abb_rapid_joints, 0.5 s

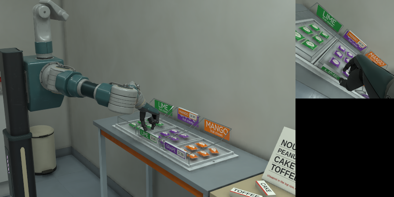R joints 77 73 -92 131 43 -65 68, 461 -208 81, 0 0 -100, 100 2 0, 12, tips 15 28 124, 15 66 125, 7 44 74, -10 40 66, -21 39 59. Torso joints 662. Base. Camera -482 -1747 713, 50 82 -26, 85 -52 -1
MoveAbsJ [77.2,72.7,-92.0,131.1,43.3,-64.8,68.3], vmax, fine, tool0;
g_MoveTo 11.6;
Set_thumb [14.9,28.0,124.0];
Set_index [15.3,65.6,125.2];
Set_middle [6.7,43.6,74.4];
Set_ring [-9.5,39.9,66.0];
Set_little [-20.9,38.7,59.2];
Set_torso [661.9];
Set_base [0.0,0.0,0.0];

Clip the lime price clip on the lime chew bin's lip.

MoveAbsJ [74.0,71.7,-93.2,129.9,39.0,-62.9,70.4], vmax, fine, tool0;
g_MoveTo 5.9;
Set_thumb [14.9,32.0,124.0];
Set_index [15.4,61.5,125.2];
Set_middle [6.7,43.7,74.6];
Set_ring [-9.5,40.0,66.1];
Set_little [-21.4,38.8,58.4];
Set_base [0.0,-0.1,0.0];
